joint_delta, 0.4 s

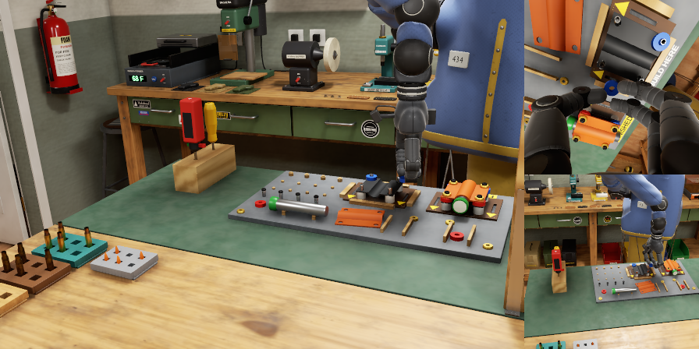R joints 129 7 -121 126 -47 17 -16, 535 80 65, 1 1 -100, -76 -65 -2, 9, tips 0 -19 159, 15 18 161, -15 8 159. Torso joints 635. Camera 1516 794 515, -59 -74 -34, -77 64 -6

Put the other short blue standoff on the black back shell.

R507532493556500480510491t500504498i500495497m500500500
